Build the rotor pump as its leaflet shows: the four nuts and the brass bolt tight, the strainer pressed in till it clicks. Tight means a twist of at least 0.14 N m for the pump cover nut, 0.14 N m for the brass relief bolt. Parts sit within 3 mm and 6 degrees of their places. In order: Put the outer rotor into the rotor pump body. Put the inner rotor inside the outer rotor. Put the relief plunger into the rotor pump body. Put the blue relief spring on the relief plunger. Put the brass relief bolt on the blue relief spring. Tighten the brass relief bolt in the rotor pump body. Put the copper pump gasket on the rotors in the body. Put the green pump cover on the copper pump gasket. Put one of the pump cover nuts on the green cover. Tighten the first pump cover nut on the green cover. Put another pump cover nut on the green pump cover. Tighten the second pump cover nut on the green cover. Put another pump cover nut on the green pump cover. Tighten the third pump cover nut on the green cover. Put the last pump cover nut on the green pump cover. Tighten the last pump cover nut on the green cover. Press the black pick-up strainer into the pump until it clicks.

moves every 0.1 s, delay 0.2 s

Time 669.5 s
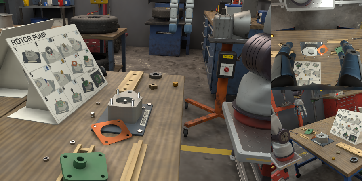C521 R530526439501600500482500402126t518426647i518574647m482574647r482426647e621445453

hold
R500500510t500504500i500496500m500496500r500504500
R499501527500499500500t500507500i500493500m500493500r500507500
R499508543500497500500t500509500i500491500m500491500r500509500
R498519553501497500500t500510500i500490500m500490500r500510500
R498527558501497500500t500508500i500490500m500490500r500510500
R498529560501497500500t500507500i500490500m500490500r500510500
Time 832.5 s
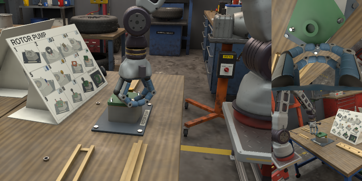C521 R500587444500600500588500547011t519489630i518515630m482507628r482493628e559450447

R506500506501447500500t500497500i500502500m500502500r500498500
R506500508501439500500
R504500508501441500500t500502501m500502503r500498503
R501501506500461500500t500504499i500495498m500498500r500502500
R500501502500485500500t500510495i500486493m500489494r500511494
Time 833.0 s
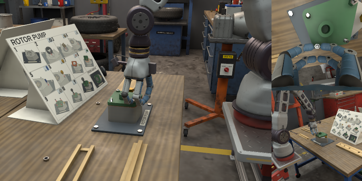C521 R502587447500600500514500599014t519488630i518517630m482510630r482490630e561449448

R500501499500506500500t500500501i500498501m500501501r500499501
R500500497500519500500t500503499i500496499m500498500r500502500
R498500494500537500500t500508496i500489494m500491495r500509495
R496501492499553500500t500511493i500484491m500486491r500514491
R494501492499562500500t500508495i500487493m500490494r500510494
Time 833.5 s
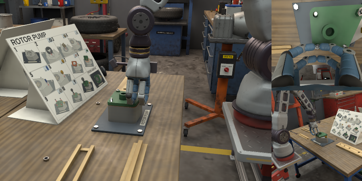C521 R502587446500600500544500590008t519490630i518514630m482506628r482494628e561449448

R494501494499559500500t500506497i500490495m500492496r500508496
R496501496500538499500t500502499i500497499m500497499r500503499
Rt500499500i500501500m500501500r500499500
R502500500500495500500
R503500502500481500500t500499500i500501500
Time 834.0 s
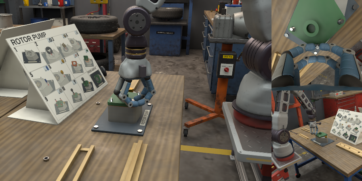C521 R500587444500600500590499543009t519490630i518514630m482507629r482494629e559450447

R505500504500463500500t500499500i500501500m500501500r500499500
R506500506500447500500t500497500i500503500m500503500r500497500
R506500508500438500500i500503500
R504500508501441500500t500500501i500499501m500502502r500498502
R502501505501461500500i500496501
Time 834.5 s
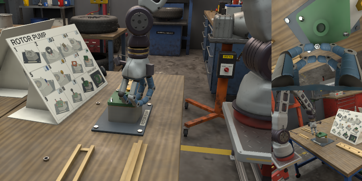C521 R502587447500600500531500595016t519486630i518518630m482510629r482490629e561449448

R500501502500485500500t500501500r500500501
R499501499500506500500
R499500497500519500500t500505498i500494497m500494497r500506497
R498500494499537500500t500508495i500489493m500488493r500512493
R496500493499553500500t500510494i500484490m500485491r500515491
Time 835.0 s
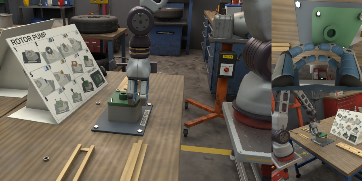C521 R502587447500600500526500597010t519489630i518515631m482508629r482493629e561449448

R494500492499562500500t500508495i500486492m500490494r500510494
R494499493500559500500t500506497i500490495m500492496r500508496
R496499496500539500500t500502500i500497499m500497499r500503499
R499499498500514500500t500499500i500501500m500501500r500499500
R502499500500494500500
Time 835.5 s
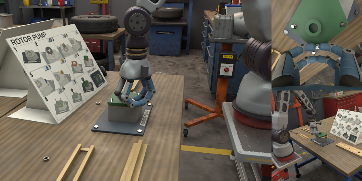C521 R500587444500600500590500543009t519489630i518514631m482506629r482494629e559450447

R503500501500481500500t500499499i500501499
R504500504500463500500t500499499m500501499r500499499
R506500506501447500500t500497500i500503500m500502500r500498500
R506500508501439500500t500498500m500502500r500498500
R504500508501441500500t500502501i500501500m500502502r500498502
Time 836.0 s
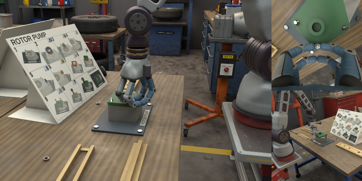C521 R502587445500600500551500586015t519486630i518517630m482509629r482492628e560450448

R502501506500461500500t500503500i500497499m500499501r500501501
R501501502500485500500t500507497i500489495m500491496r500509496
R499501499500506500500t500502501i500498501m500500501r500499501
R499500497500519500500t500501500i500499500m500499500r500501500
R498500495500537500500t500505498i500493497m500494497r500506497
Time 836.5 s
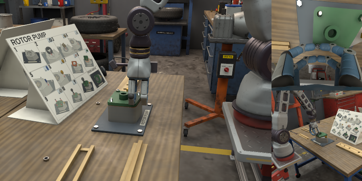C521 R502587447500600500516500599010t519489630i518515630m482507630r482493629e561449448

R496500493499553500500t500508494i500487492m500488492r500512492
R494501493499562500500t500507495i500489494m500491494r500509494
R493500494499559500500t500506497i500492496m500493496r500507496
R496500496500539500500t500502499i500497499m500498499r500502499
R499500498500514500500t500499500i500501500m500501500r500499500
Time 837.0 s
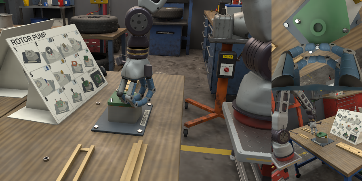C521 R500587444500600500583500555008t519490630i518514629m482506629r482494629e559450447

R502500500500494500500
R503500501500485500500t500499500i500502500m500501500r500499500
R502500501500488500500t500499500m500501500r500499500
Rt500497500i500503500m500503500r500497500
Rt500497500i500502500
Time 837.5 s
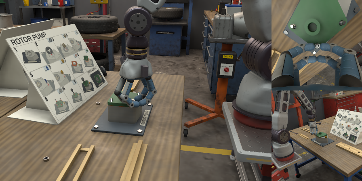C521 R500587444500600500583500555012t519488630i518516629m482508629r482492629e559450447

Ri500501500m500503500r500497500
R500500501500496500500i500499501m500504501r500495501
R502500503500475500500i500498501m500504501
R505500506500452500500r500497501
R505500508501440500500i500498501m500502501r500498501
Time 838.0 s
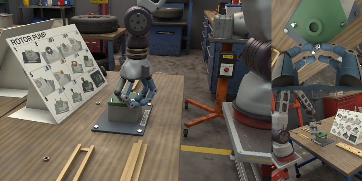C521 R501587445500600500575500566016t519485630i518517630m482513630r482487630e560450447

R504500508501441500500t499502501i500499500m500499501r500501501
R502500506501461500500t499505501i500495500m500496501r500504501
R501500502500485500500t500504498i500494497m500494497r500506497
R499501499500506500500t500508494i500486491m500487491r500513491
R499501497500519500500t500511491i500480486m500482487r500518487
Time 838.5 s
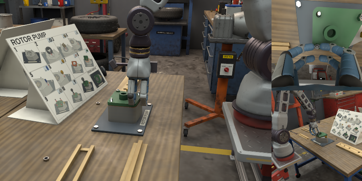C521 R502587448500600500509500600010t518488631i518514631m482511630r482489630e561449449

R498500494500537500500t500510493m500487491r500513491
R496500492499553500500t500512494i500479488m500487493r500513493
R494500492499562500500t500511494i500480489r500512494
R493500494499559500500t500508496i500485493m500491496r500509496
R495500496500538500500t500503498i500495497m500497498r500503498
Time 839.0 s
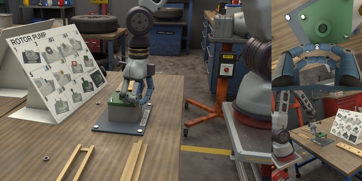C521 R501587445500600500571500571008t518490629i518513630m482506627r482494627e560450448

R498500498500514500500t500500499i500500499m500500499r500500499
R501500500500494500500t500499499i500501499m500501499r500499499
R503500502500481500500t500498500i500501499r500499499
R505500504500463500500m500501499r500499499
R506500506501447500500t500498500i500501500
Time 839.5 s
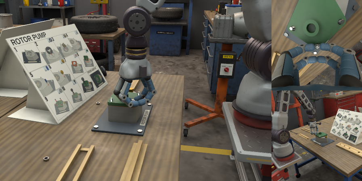C521 R500587444500600500584500554011t518488629i518515630m482507627r482493626e559450447

R505500508501439500500i500501500m500501500r500499500
R504500508501441500500t500502502i500501501m500503505r500497505
R502501505500461500500t500503500i500496499m500500502r500499503
R501501502500485500500t500509496i500486493m500490496r500509496
R500501499500506500500t500514490i500478486m500481486r500519486
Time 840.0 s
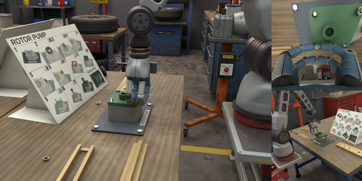C521 R502587447500600500511500599011t518488630i518516630m482509629r482490629e561449448

R499500497500519500500t500513492i500480488m500484489r500516489
R498500494500537500500t500512494i500482490m500487492r500514492
R496500493499553500500t500510495i500484492m500489494r500512494
R494500493499562500500t500508495i500486493m500491495r500510495
R494501494499559500500t500506497i500490495m500494497r500506497
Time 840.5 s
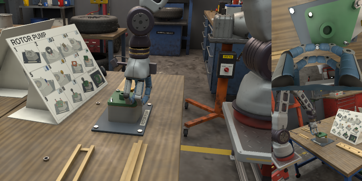C521 R502587446500600500553500585008t518490630i518514630m482506628r482494628e560450448

R496501496499539500500t500502499i500497499m500498499r500502499
R499501498500514500500t500500499i500501500m500500499r500500499
R502501500500494499500t500499500m500501500r500499500
R503500501500481500500i500501500
R505500504500464500500t500499500i500501500m500501500r500499500
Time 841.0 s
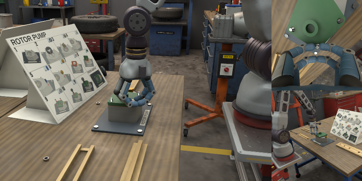C521 R500587444500600500587500550010t518489630i518515630m482507628r482493628e559450447

R506500506500447500500t500497500i500503500m500503500r500497500
R505500508501438500500i500504500
R504500508501441500500t500501500i500500499m500502502r500498502
R502500506501461500500t500507497i500491496m500494498r500506498
R500501503500485500500t500512494i500482491m500485492r500515492
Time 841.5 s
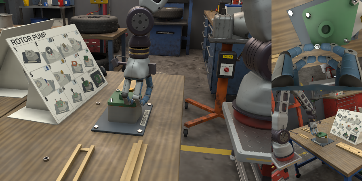C521 R502587447500600500522500598016t518486630i518518630m482510629r482490629e561449448

R500501499500506500500t500499501i500501502m500501502r500499502
R499501497500520500500t500502499i500497499m500499500r500502500
R498501494499538500500t500503499i500496499m500498499r500503499
R496501493499553500500t500504499m500496498
R494501492499562500500i500495498m500496498r500504498
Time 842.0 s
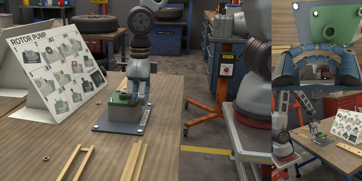C521 R502587446500600500543500590009t518490630i518514629m482507629r482494629e561449448

R493501493499560500500i500496499
R496501496499540500500t500501499i500498499m500499499r500501499
R499501499500515499500t500499500i500501500m500501500r500499500
R502501500500495499500
R503500501500482500500t500499500i500502500m500501500r500499500
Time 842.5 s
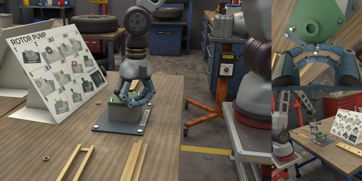C521 R500587444500600500590500544009t518489630i518514629m482507629r482493629e559450447

R505500504500464500500t500499500m500502500r500499500
R506500506501447500500t500497500i500503500m500503500r500497500
R505500508501438500500i500501500
R504500508500441500500t500498499
R502500506500462500500t500499500i500499501m500504501r500496501
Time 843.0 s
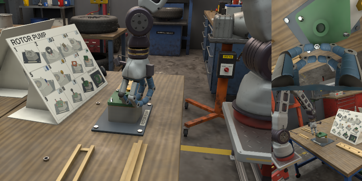C521 R502587447500600500531500595016t518485630i518517629m482510629r482490629e560449448

R501500502500484500500r500496501
Rt500500501i500498501m500503501r500496501
Rm500502501
Rt500502501m500499501r500501501
R499500500t500503500i500500501
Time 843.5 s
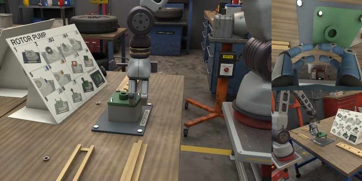C521 R503587448500600500508500600015t518485631i518516630m482514630r482486630e561449449

R499501500500501500500t500505498i500494497m500494497r500506497
R499501499500509500500t500509494i500485491m500486491r500514491
R499500497500519500500t500513490i500478484m500480485r500520485
R497500494500537500500t500513491i500478486m500484489r500516489
R496500492500553500500t500514492i500477486m500484491r500516491
R494499492500562500500t501513493i500478488m500486493r500514493
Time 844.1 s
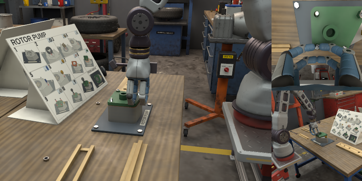C521 R502587446500600500535500594008t518490629i518514629m482506625r482494626e560450448

R493500493499559500500t500509495i500484492m500490495r500510495
R495500496499538500500t500503498i500494497m500497497r500504497
R499500498500514500500t500499499i500500499m500500499r500500499
R501500500500494500500t500499499i500501499m500501499r500499499
R503500501500481500500t500499499i500501499r500499499
